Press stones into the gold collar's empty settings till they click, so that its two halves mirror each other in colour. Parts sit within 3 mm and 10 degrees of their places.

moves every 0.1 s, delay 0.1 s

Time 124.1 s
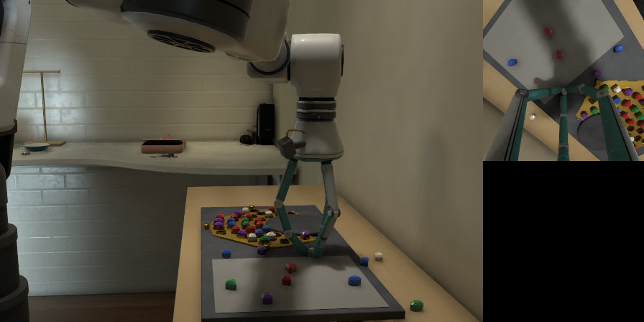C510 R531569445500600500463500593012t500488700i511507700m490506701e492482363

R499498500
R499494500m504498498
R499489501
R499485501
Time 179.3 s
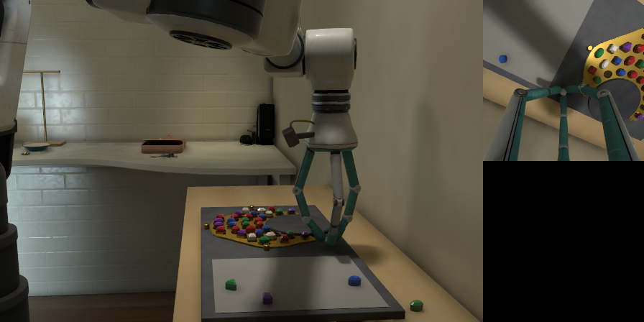C510 R537568453501600500496500600011t500488699i511506699m490506699e495481372

R498505501t500502500m503498499
R499502501t500501500i499499500m501499500
Rt500499500i501500500m499500500
Ri501501500m499501500
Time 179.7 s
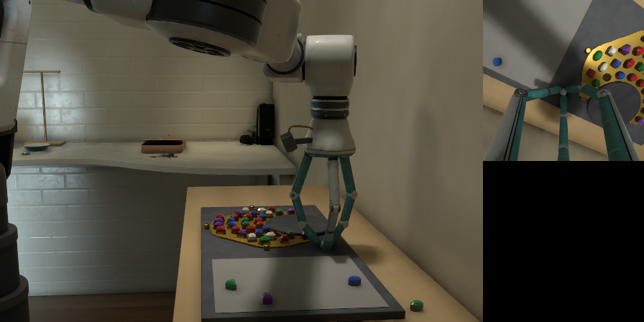C510 R537569453500600500496500600012t500488700i511506700m490506699e495482372

Rt500498500i502501500m498501500
Rt500497500i502502500m498502500
Rt500495500i504502500m495503500
Rt500496500i503502500
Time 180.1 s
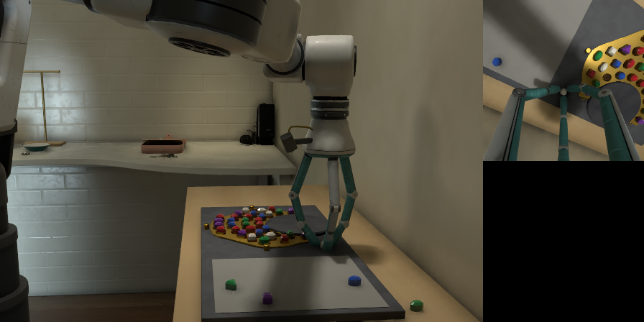C510 R537569453500600500496500600018t500485699i514508700m488508699e495482372

hold
Rt500499500i501501500m498500500
R499498501m499500500
R499490501
R499482501
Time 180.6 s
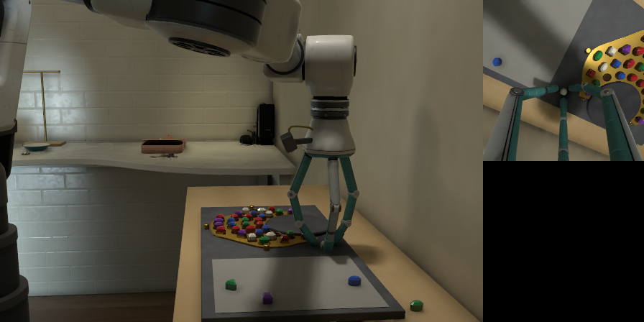C510 R537569453500600500496500600026t500481699i517510700m483509699e495482372

R499482501
hold
hold
hold
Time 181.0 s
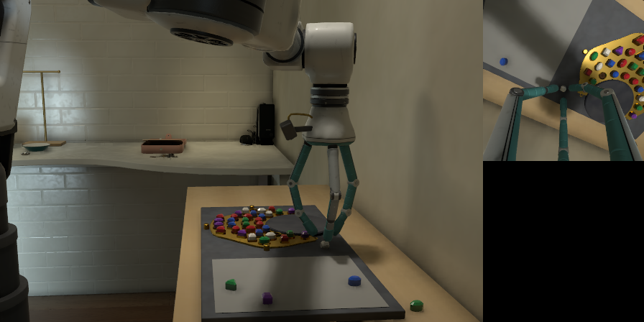C510 R537564453500600500496500600026t500481699i517510700m483510699e495480372

hold
R500497501500492500500t500498500i501501500m499501500
R500495501500484500500
R499495501500478500500t500499500
R499497501499477500500
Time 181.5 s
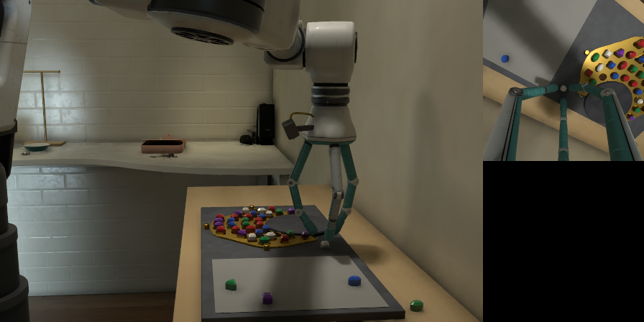C510 R537564453500600500488500599028t500479699i517510700m483510699e495480372

R498498501499476500500
R499500501500476500500
R499502501500476500500e500497499
R499504500500477500500
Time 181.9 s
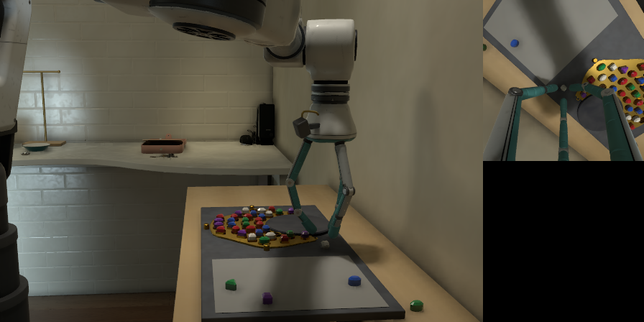C510 R537563453500600500458500591029t500479699i518511700m483510699e495479372

R499503501500484500500
R499502501500491500500
hold
hold
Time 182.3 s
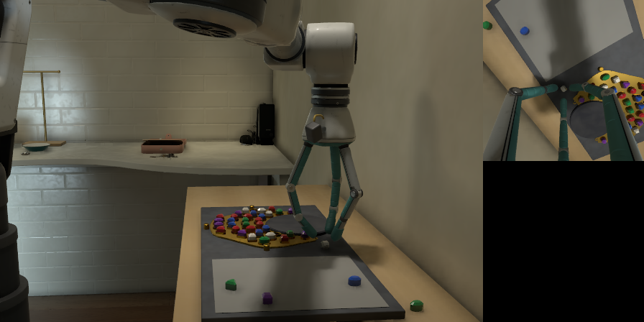C510 R537565453500600500443500582029t500479699i518511700m483510699e495478372

R499499501
hold
R497500501500499500500t500503499i497498499m503498499
R494503501500497500500t500504499i495497499m504497499
R494506500500495500500t500501500i498498500m502499500
R495508500500493500500t500502500i497498499m503498499
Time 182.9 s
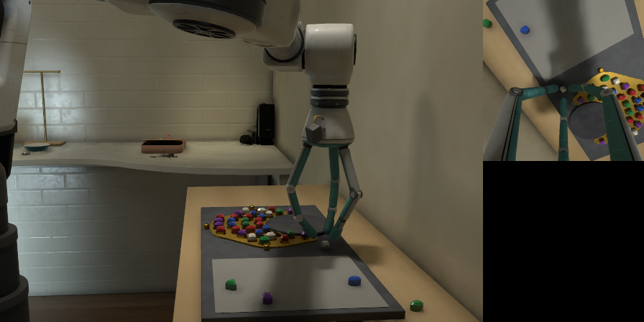C510 R536565453500600500441500581023t500482699i515509699m485509699e495479372

R498508500500494500500t500499501i502501501m498501501
R499508501
R499506501
R499504501i501501500
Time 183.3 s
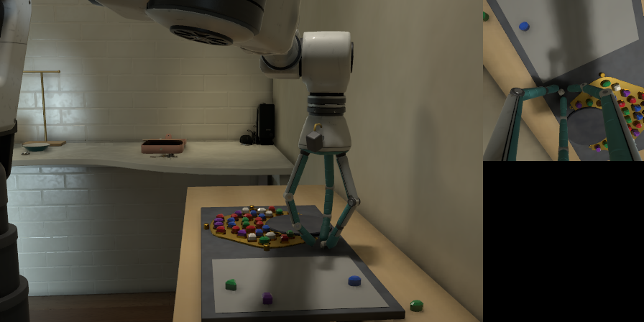C510 R535568453499600500436500577023t500482700i515509700m485509699e495480372

hold
hold
Rt500505500i495497500m505497500
hold
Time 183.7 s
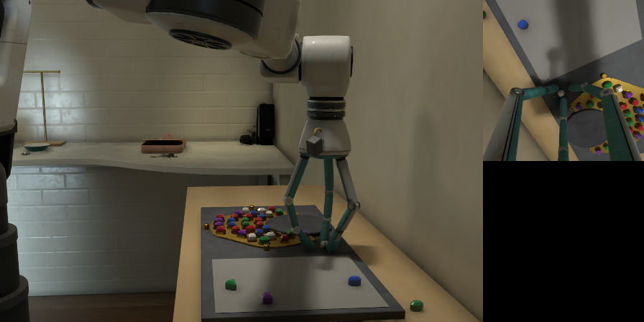C510 R535569453499600500436500577024t500482700i516509700m484509700e495481372

Rt500506500m505497500
Rt500502500i495497500m501500500
Rt500500499
Ri495497500
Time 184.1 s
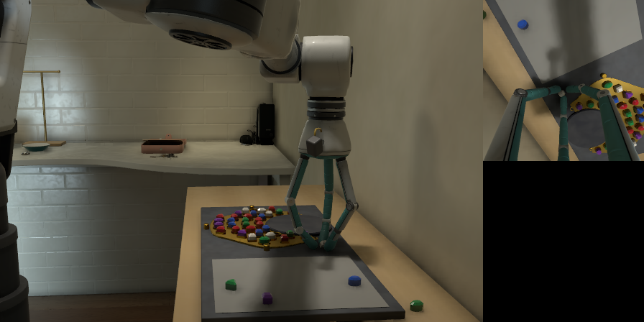C510 R535569453499600500436500577013t500487700i509505700m488508700e495481372

Ri495497500
Ri495497500
Rt500503499i496498498m505496498
hold
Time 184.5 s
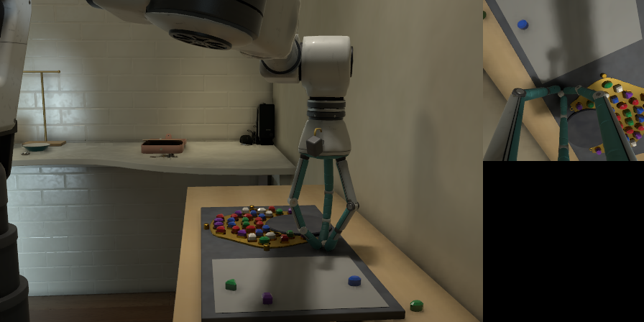C510 R535569453499600500436500577009t500486699i504502700m488508700e495481372

Rt500504499i498498498m506496498
Rm504497499
hold
hold
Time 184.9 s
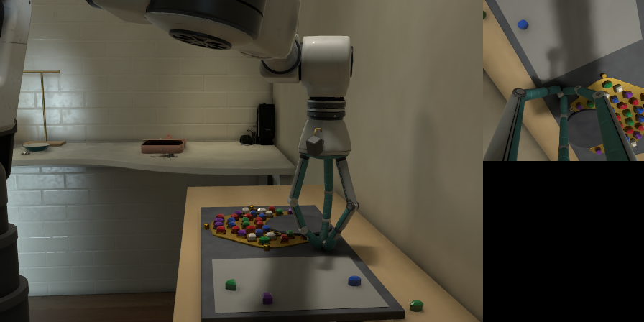C510 R535569453499600500436500577008t500486699i504502699m489507699e495481372

R499495501i498499499m504497498
R499491501
R499486501
R499484500500501500500
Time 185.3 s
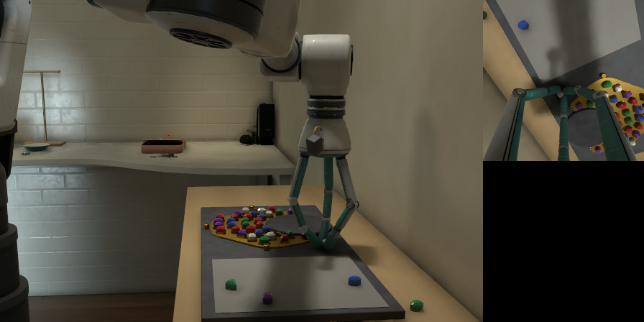C510 R535568453499600500436500577008t500487699i504502699m490507699e495480371

R498486499504506502500
R497490498508512504500
R495495497511517507500
R493498497512519508500e491508476
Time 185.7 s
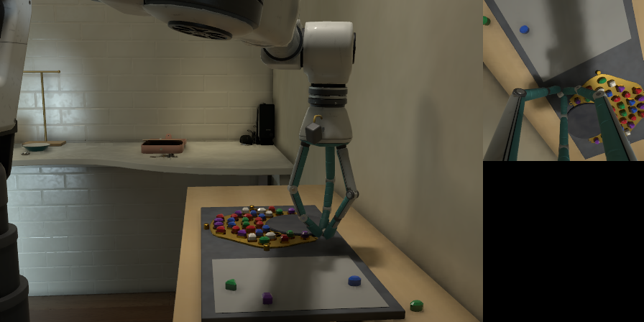C510 R535564452497600505442494582008t500487699i504502699m490507699e493480367

R491499497512520509500
R490499496512520510500
R490499496511519511500
R491500496511519512500
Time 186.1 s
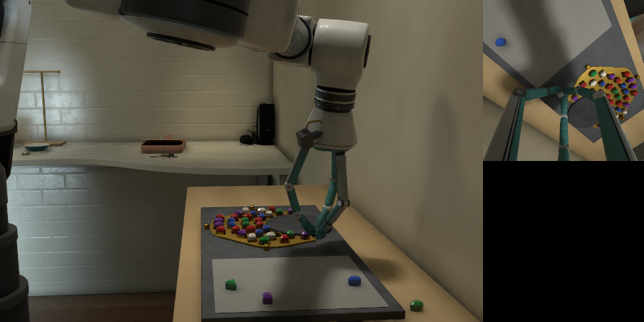C510 R532564452491598519461479590008t500487699i504502699m490507699e491482360

R491501497510519513500
R491501496510519513500
R490501496510518514500
R490500496510518514500
